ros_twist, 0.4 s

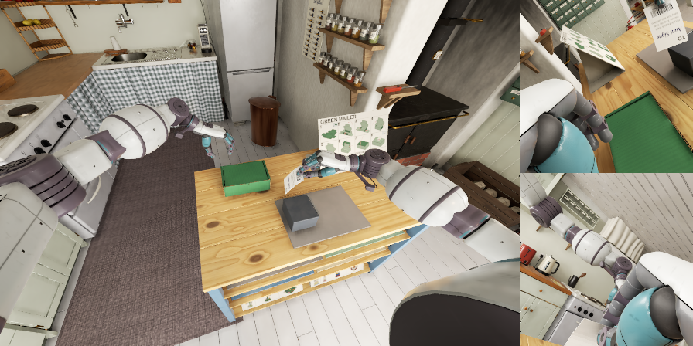R 571 -291 227, 24 71 -67, 26 62 74, 0, tips 21 54 151, 25 68 154, 9 55 79. L 811 2 193, 0 -11 -99, -5 99 -11, 53, tips 22 -21 153, 30 -95 155, 6 -95 155. Base. Head -13 45. Camera 106 -18 751, 69 -16 -71, -22 -97 0

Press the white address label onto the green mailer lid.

right_twist: {linear: {x: 0.096, y: 0.101, z: 0.003}, angular: {x: -0.01, y: 0.02, z: -0.72}}
right_gripper: {position: 0.000}
right_thumb: {thumb_x: 0.000, thumb_y: 0.000, thumb_z: 0.000}
right_index: {index_x: 0.000, index_y: 0.000, index_z: 0.000}
right_middle: {middle_x: 0.000, middle_y: 0.000, middle_z: 0.000}
left_twist: {linear: {x: 0.007, y: -0.006, z: 0.000}, angular: {x: 0.00, y: 0.00, z: -0.02}}
left_gripper: {position: 0.024}
left_thumb: {thumb_x: 0.000, thumb_y: -0.026, thumb_z: 0.000}
left_index: {index_x: 0.000, index_y: 0.035, index_z: 0.000}
left_middle: {middle_x: 0.000, middle_y: 0.035, middle_z: 0.000}
cmd_vel: {linear: {x: 0.000, y: 0.000}, angular: {z: 0.000}}
head: {pan: 0.00, tilt: 0.00}
